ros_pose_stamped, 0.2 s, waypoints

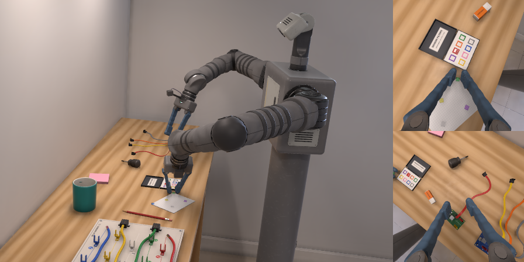R 441 -283 119, 35 23 -91, 54 -84 0, 40. L 445 57 17, 3 -45 -89, -100 -8 0, 12. Camera 588 1761 798, -12 -95 -31, -99 10 8
right_pose: {position: {x: 0.4406, y: -0.2827, z: 0.1192}, orientation: {x: -0.936, y: -0.278, z: -0.207, w: 0.060}}
right_gripper: {position: 0.0405}
left_pose: {position: {x: 0.4455, y: 0.0572, z: 0.0171}, orientation: {x: 0.713, y: -0.661, z: 0.171, w: 0.158}}
left_gripper: {position: 0.0125}

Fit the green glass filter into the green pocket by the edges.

right_pose: {position: {x: 0.4407, y: -0.2828, z: 0.1191}, orientation: {x: -0.935, y: -0.281, z: -0.208, w: 0.060}}
left_pose: {position: {x: 0.4456, y: 0.0572, z: 0.0160}, orientation: {x: 0.715, y: -0.659, z: 0.173, w: 0.159}}
left_gripper: {position: 0.0095}
